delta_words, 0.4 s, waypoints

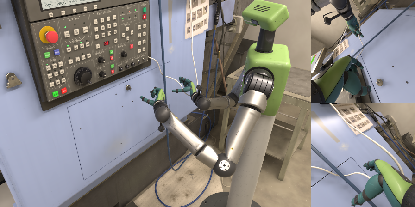R 125 696 1378, -90 3 44, 42 -26 87, 96, tips 15 -12 123, 21 106 124, 4 106 125, -12 107 122, -28 103 103. L -51 637 1146, -75 0 66, -66 0 -75, 39, tips 15 -9 124, 15 -84 125, 7 -43 74, -10 -41 66, -22 -40 59. Camera 1069, -1 51 86, 100 1 0

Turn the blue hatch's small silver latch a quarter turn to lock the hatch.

R left 9 up 19 near 7 tipaway 1 ccw 11 tipleft 3t500500500i500500500m500500500r500500500l500501500 L right 0 open 1t500500500i500499500m500500500r500500500l500500500
